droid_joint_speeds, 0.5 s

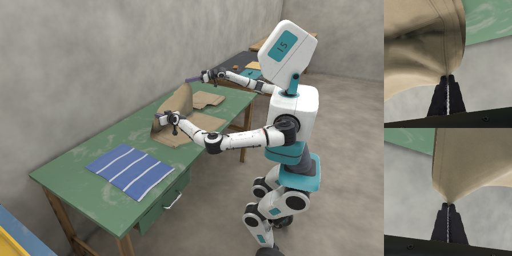R joints 68 44 -47 80 -131 41 -161, 773 -291 1076, 94 20 -28, -21 98 0, 4. L joints 78 24 -82 60 -128 15 -153, 810 76 966, 85 -46 -28, 47 88 0, 5. Torso joints 291. Base. Camera 56 1187 1681, 36 -77 -52, -91 -41 -2

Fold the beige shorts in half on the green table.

[0.00, 0.00, 0.00, 0.00, 0.00, 0.00, 0.00, 0.97, 0.00, 0.00, 0.00, 0.00, 0.00, 0.00, 0.00, 1.00, 0.000, 0.000, 0.000, 0.000]
